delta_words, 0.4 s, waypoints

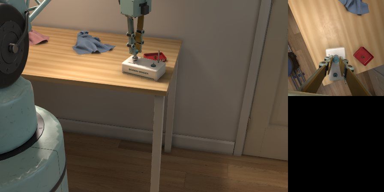R -21 651 1594, 0 100 0, 64 0 77, 28. Camera 768, 1 49 87, 100 -3 0

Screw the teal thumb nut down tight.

R left 1 away 1 cw 11 close 10
